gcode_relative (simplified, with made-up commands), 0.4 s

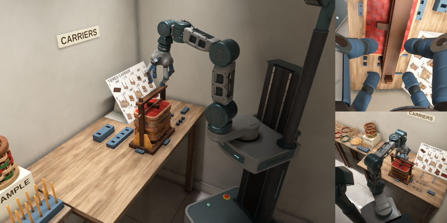R 386 -314 1160, 9 -17 -98, 0 -99 17, 60, tips 0 -39 157, 39 0 158, 0 40 157, -40 0 157. Base. Camera 899 776 1646, -41 -77 -49, -89 45 2

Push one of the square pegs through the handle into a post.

G91 G1 X-36.1 Y37.7 Z-2.0 A-16.2 B-7.2 C4.0 S59.9
